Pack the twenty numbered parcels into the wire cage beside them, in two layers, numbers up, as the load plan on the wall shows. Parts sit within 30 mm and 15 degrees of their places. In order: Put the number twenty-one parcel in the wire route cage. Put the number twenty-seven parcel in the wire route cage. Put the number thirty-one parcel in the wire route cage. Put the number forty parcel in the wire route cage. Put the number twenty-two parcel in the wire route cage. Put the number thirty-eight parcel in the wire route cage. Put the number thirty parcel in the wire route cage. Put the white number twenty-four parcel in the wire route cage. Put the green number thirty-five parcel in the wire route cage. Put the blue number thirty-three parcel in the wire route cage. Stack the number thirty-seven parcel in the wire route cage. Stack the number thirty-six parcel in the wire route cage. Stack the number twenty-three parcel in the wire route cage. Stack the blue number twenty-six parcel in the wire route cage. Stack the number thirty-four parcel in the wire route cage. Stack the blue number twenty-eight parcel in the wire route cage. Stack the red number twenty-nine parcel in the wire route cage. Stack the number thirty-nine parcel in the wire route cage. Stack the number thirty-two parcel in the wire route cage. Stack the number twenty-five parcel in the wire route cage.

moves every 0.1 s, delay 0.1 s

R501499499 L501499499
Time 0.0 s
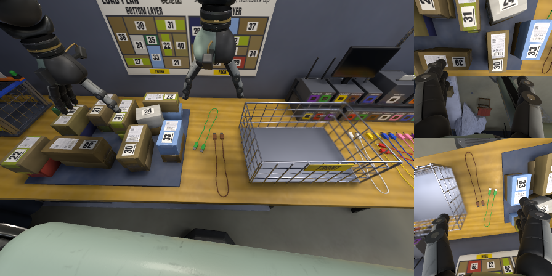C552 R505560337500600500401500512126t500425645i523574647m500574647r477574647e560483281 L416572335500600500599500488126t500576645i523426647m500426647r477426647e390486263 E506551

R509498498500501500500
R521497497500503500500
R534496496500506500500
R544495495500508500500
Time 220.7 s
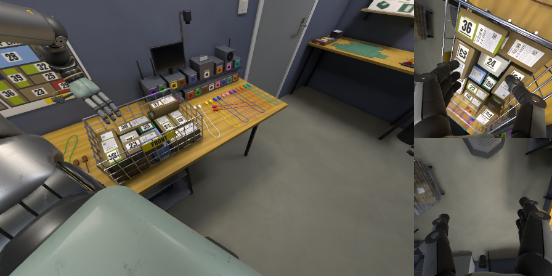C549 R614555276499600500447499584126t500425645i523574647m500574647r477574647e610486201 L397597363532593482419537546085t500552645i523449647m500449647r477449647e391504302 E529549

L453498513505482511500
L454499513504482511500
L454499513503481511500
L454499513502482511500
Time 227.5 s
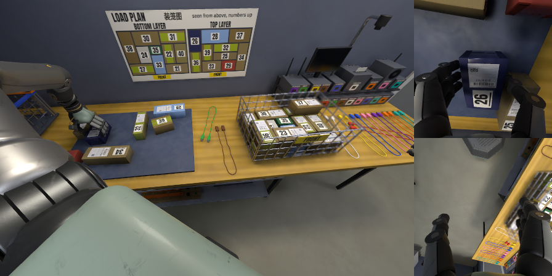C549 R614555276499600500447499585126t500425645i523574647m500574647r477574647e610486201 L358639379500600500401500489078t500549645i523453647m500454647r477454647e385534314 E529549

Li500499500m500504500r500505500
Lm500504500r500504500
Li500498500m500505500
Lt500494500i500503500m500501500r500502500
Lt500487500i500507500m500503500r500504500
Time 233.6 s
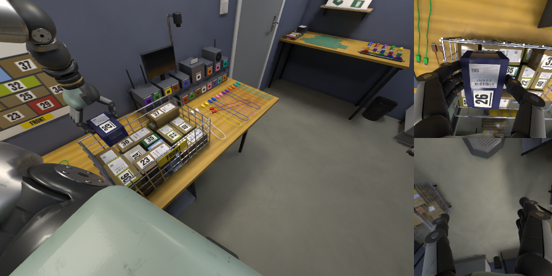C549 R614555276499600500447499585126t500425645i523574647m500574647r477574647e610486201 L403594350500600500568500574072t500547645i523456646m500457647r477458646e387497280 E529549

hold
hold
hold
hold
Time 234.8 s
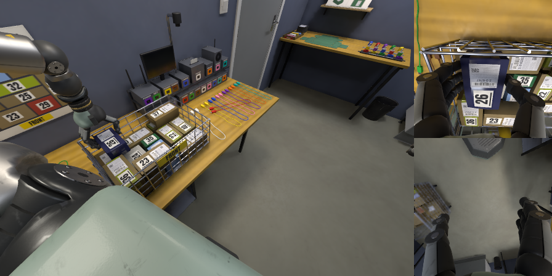C549 R614555276499600500447499584126t500425645i523574647m500574647r477574647e610486201 L399615347501600498571501570072t500547645i523456646m500457647r477458646e381506285 E529549

L497513495
L499509497
L500504498
hold
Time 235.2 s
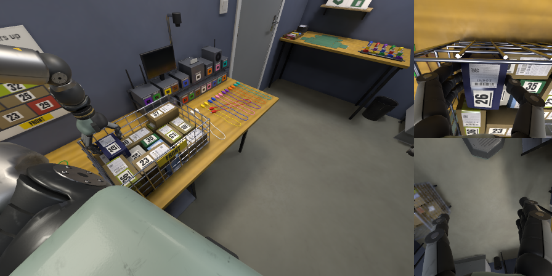C549 R614555276499600500447499585126t500425645i523574647m500574647r477574647e610486201 L398620346501600498571501570072t500547645i523456646m500457647r477458646e381508285 E529549

hold
hold
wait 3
L501498500
hold
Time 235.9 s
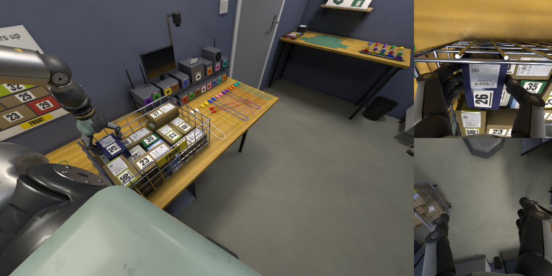C549 R614555276499600500447499584126t500425645i523574647m500574647r477574647e610486201 L398620346501600498571501570072t500547645i523456646m500457647r477458646e381508285 E529549

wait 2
L500499498t500492500i500504500m500504500r500504500
Lt500499500i500500501m500500501r500500501
Lt500501500i500499500m500499500r500499500
hold
Lt500501500i500500499m500499499r500500499
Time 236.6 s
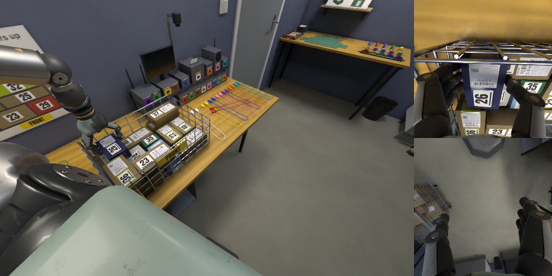C549 R614555276499600500447499584126t500425645i523574647m500574647r477574647e610486201 L398620346501600498571501570076t500549645i523454646m500455647r477456647e380508286 E529549

Lt500501500i500499500m500499500r500499500
Lt500503500i500497500m500497500r500497500
Lt500503500i500497500r500497500
hold
Lt500500499m500498500r500497500
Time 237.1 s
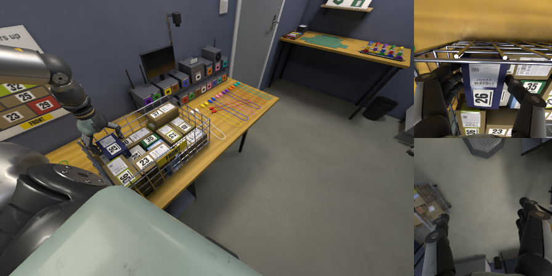C549 R614555276499600500447499584126t500425645i523574647m500574647r477574647e610486201 L398620346501600498571501570081t500552645i523452646m500453647r477454647e380508286 E529549

L502499497500499502500t500499500
L506498493498496505500
L509497489495495507500
L511495488493498508500t500499500
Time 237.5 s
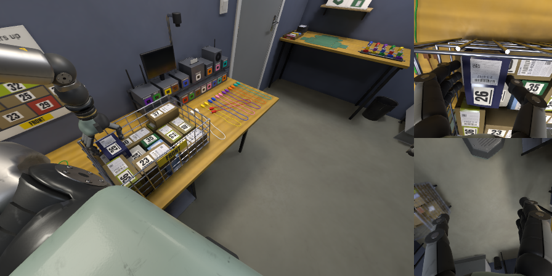C549 R614555276499600500447499585126t500425645i523574647m500574647r477574647e610486201 L400620344495600494568508573082t500551645i523451646m500452647r477452647e382508288 E529549

L508495490491500509500
L503494494489500510500e516499531
L499494496489500510500e524493534
L498495496488500510500t500499500e532487535
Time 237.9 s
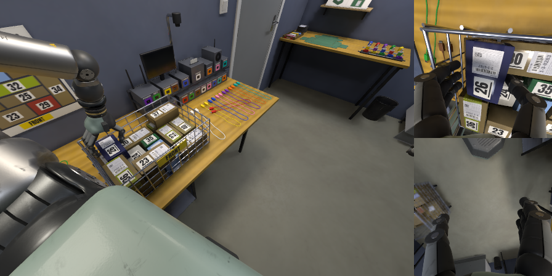C549 R614555276499600500447499585126t500425645i523574647m500574647r477574647e610486201 L401617341480596479565529571082t500551645i523451646m500451647r477452647e389506300 E529549

L498495495488500510500e538486535
L498495495489500511500t500498500e538491534
L498495496490500510500e533498531
L498496496490500509500
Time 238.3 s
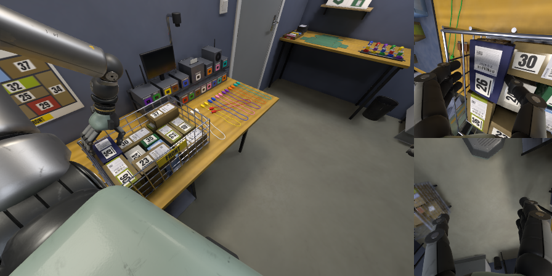C549 R613556276499600500447499585126t500425645i523574647m500574647r477574647e610486201 L400615339465586464558550564081t500551645i523451646m500451647r477452647e404502314 E529549

L499498497493500506500
L499499498t500499501
hold
L499498498500500500500
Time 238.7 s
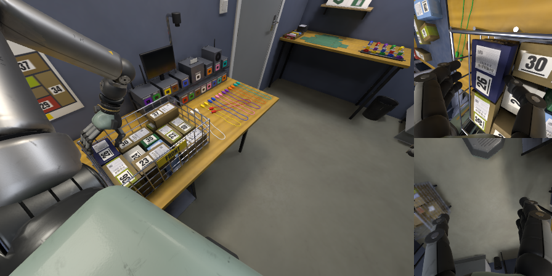C549 R613555276499600500447499584126t500425645i523574647m500574647r477574647e610486200 L399615339461582458555557560081t500550645i523451646m500451647r477452647e409503319 E529549

hold
hold
hold
L503496502i500501501
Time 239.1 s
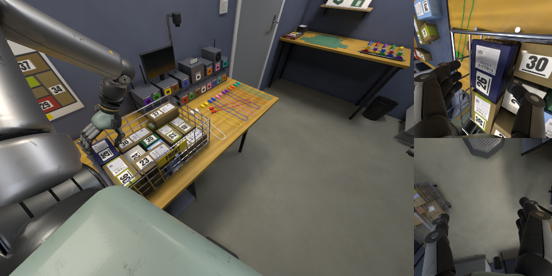C549 R613555276499600500447499584126t500425645i523574647m500574647r477574647e610486201 L399615339461582458555557560080t500550646i523451646m500451647r477452647e409503319 E529549

L505492504t500496500i500503501m500502500r500502500
L505485504t500500499i500502500m500501500r500501500
L504479503500499500500t500498499m500502500r500502500
L502476502502497499500t500493499i500504500m500504500r500504500e508484490
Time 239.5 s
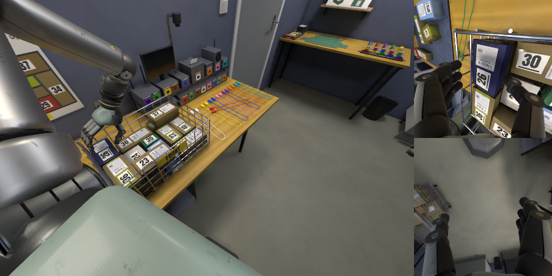C549 R613555276499600500447499585126t500425645i523574647m500574647r477574647e610486201 L401609341461582458555557561078t500548645i523453647m500452647r477453647e412500318 E529549

L499474502504494497500t500501500i500501500m500501500r500501500e507480484
L497476506507489494500t500501500i500499500e496486481
L495482511510484493500i500499500
L493487516512481492500i500499500
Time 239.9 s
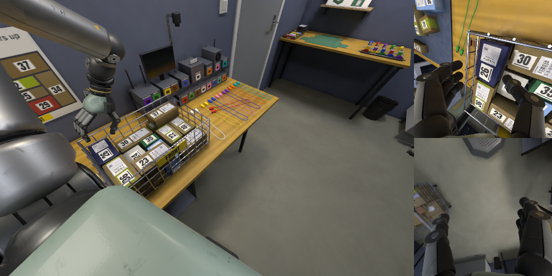C549 R613555276499600500447499584126t500425645i523574647m500574647r477574647e609486201 L400599344474588461548547574076t500547645i523454647m500454647r477454647e409493310 E529549

L492490521514479492500
L492495523516478493500
L492499522517477495500
L493504519517478497500
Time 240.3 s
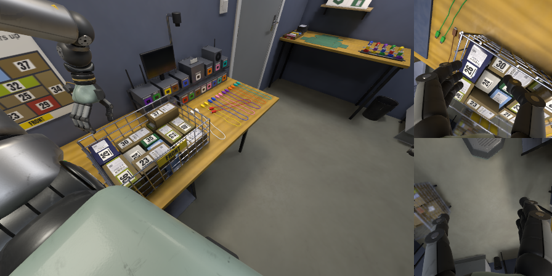C549 R614555276499600500447499584126t500425645i523574647m500574647r477574647e610486201 L398597355494597478523523595076t500548645i523454647m500454647r477454647e396498300 E529549

L495509517516480498500
L496512511513483499500
L498512506511486499500
L500507502507492500500
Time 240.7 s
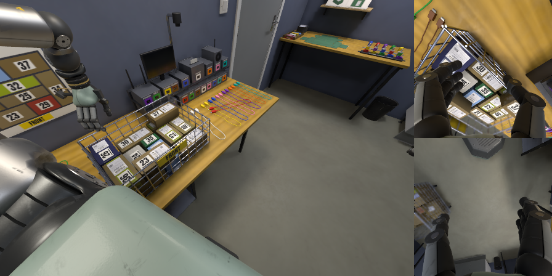C549 R614555276499600500447499585126t500425645i523574647m500574647r477574647e610486201 L396603361500600498497502600076t500548645i523454647m500454647r477454647e385506292 E529549

hold
hold
hold
B495501506
